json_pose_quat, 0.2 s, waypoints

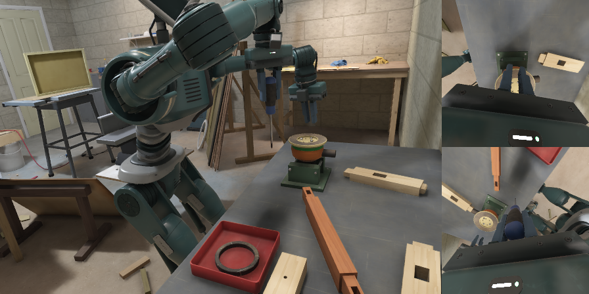R 357 -91 1081, 0 0 -100, -84 -55 0, 28. L 457 148 949, 12 9 -99, 91 -41 7, 14. Base. Camera 468 -843 1227, -31 89 -34, 95 29 -10
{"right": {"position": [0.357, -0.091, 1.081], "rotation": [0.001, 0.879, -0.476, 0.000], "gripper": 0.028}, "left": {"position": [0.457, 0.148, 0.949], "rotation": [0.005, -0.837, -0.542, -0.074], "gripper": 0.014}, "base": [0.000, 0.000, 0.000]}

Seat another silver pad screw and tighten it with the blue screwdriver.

{"right": {"rotation": [0.001, 0.970, -0.241, 0.000], "gripper": 0.000}, "left": {"position": [0.457, 0.127, 0.948], "rotation": [0.004, -0.789, -0.611, -0.062]}}
